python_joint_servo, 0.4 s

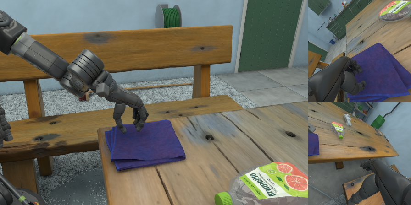R joints 108 37 -76 104 -114 91 -116, 557 -126 974, 0 0 -100, 100 0 0, 96, tips 15 -12 123, 21 106 124, 4 106 125, -13 107 122, -28 104 102. L joints 61 21 -37 91 6 -114 73, 604 235 797, 0 1 -100, -62 -78 -1, 28, tips 16 -27 123, 21 -69 125, 4 -71 125, -12 -70 122, -27 -72 110. Torso joints 173. Camera 1006 -324 1209, -45 78 -43, 87 50 0
right.servo_j([1.881, 0.648, -1.331, 1.822, -1.982, 1.590, -2.022])
right.gripper.move(0.096)
right.move_thumb(0.015, -0.012, 0.123)
right.move_index(0.021, 0.106, 0.124)
right.move_middle(0.004, 0.106, 0.125)
right.move_ring(-0.013, 0.107, 0.122)
right.move_little(-0.028, 0.104, 0.102)
left.servo_j([1.059, 0.366, -0.654, 1.590, 0.110, -1.990, 1.277])
left.gripper.move(0.028)
left.move_thumb(0.016, -0.027, 0.123)
left.move_index(0.021, -0.069, 0.125)
left.move_middle(0.004, -0.071, 0.125)
left.move_ring(-0.012, -0.070, 0.122)
left.move_little(-0.027, -0.072, 0.110)
torso.move(0.173)

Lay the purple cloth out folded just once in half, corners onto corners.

left.servo_j([0.982, 0.452, -0.669, 1.774, 0.152, -1.920, 1.173])
left.gripper.move(0.019)
left.move_thumb(0.015, -0.027, 0.124)
left.move_index(0.021, -0.067, 0.125)
left.move_middle(0.004, -0.069, 0.125)
left.move_little(-0.027, -0.071, 0.110)
